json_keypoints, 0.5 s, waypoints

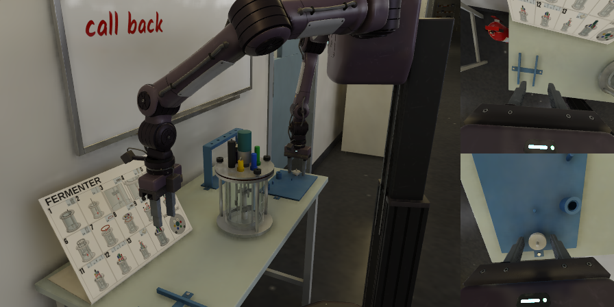R 197 -476 29, 0 0 -100, 94 -34 0, 54. L 536 347 240, 0 0 -100, -29 -96 0, 44. Base. Camera 252 1108 691, 15 -93 -34, -99 -15 -2
{"right": {"points": [197.0, -475.8, 148.6, 162.5, -463.4, 28.4, 232.2, -488.3, 28.7]}, "left": {"points": [536.3, 347.5, 359.9, 527.1, 316.7, 239.9, 545.9, 378.2, 239.9]}, "base": [0.0, 0.0, 0.000]}

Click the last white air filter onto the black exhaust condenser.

{"right": {"points": [197.6, -476.3, 149.0, 180.3, -470.0, 29.0, 215.0, -482.4, 29.0]}, "left": {"points": [536.3, 347.7, 359.9, 527.2, 316.7, 239.9, 545.9, 378.2, 239.9]}}
